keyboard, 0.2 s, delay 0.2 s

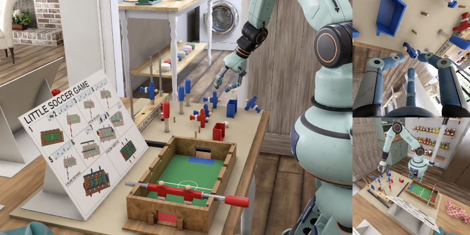R 174 549 1630, -46 88 14, -84 -48 27, 34, tips 0 -25 146, 22 12 146, -22 13 147. Base. Camera 661, -1 39 92, 100 2 0

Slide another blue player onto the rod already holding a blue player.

> a8 f14 w2 x12 thumb 0 2 0 index -1 -1 0 middle 2 -1 0
